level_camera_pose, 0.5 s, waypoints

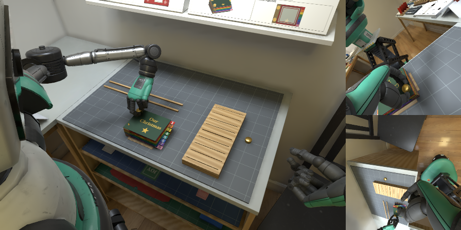R 239 430 279, -43 13 90, 9 99 -10, 6, tips 15 32 124, 15 63 126, 7 44 74, -10 40 66, -21 39 60. L -160 595 624, 0 100 0, 51 0 86, 19, tips 15 -30 123, 23 -65 125, 6 -64 124, -9 -40 58, -22 -39 53. Base. Camera 667, -4 71 70, 100 6 0
R560608320457513590509599490006t500500500i500500500m500500500r500500500l500500500 L460649406500600500551500586019t500500500i500500500m500500500r500500500l500500500 B500500500

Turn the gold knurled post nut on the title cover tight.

R560607320457513590509599490006 L459649406500600500450500587024t500503500i500498500m500498500r500500502l501500502
